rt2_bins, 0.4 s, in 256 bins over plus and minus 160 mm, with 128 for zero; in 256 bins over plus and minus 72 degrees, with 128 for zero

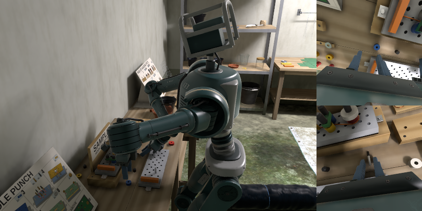R 348 -59 16, 71 -2 -71, -1 -100 2, 24. L 353 200 87, 0 0 -100, 0 -100 0, 43. Base. Camera 50 1036 781, 17 -90 -40, -98 -18 -2

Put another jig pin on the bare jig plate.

0 128 128 128 128 128 128 255 128 128 128 128 128 128 156 128 128 128
